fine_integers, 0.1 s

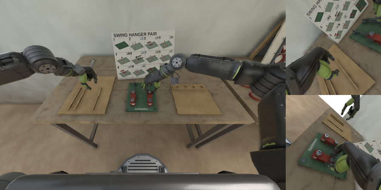R 471 -42 53, 1 3 -100, 12 99 3, 23, tips 15 28 124, 23 66 126, 7 66 125, -10 41 66, -21 39 60. L 466 267 114, 0 0 -100, -97 26 0, 22, tips 15 -21 124, 15 -72 125, 7 -44 74, -10 -40 66, -21 -39 59. Base. Head 0 50. Camera 99 0 464, 64 0 -77, 0 -100 0
47135,-4215,5289,1865,31270,482,2299,1498,2773,12396,2322,6576,12570,661,6568,12534,-989,4058,6581,-2119,3900,5952,46571,26664,11355,19137,-24908,-33,2152,1472,-2122,12401,1518,-7190,12522,668,-4356,7405,-988,-4031,6632,-2114,-3893,5939,0,0,0,-8,8709

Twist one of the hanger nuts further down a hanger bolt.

47233,-4263,5280,-4136,31036,501,2259,1504,2695,12462,2320,6572,12571,663,6568,12534,-993,4064,6581,-2093,3892,5955,46580,26691,11344,19135,-24908,-33,2126,1463,-2094,12405,1515,-7177,12518,664,-4375,7356,-992,-4039,6632,-2086,-3885,5942,-7,9,0,-14,8706
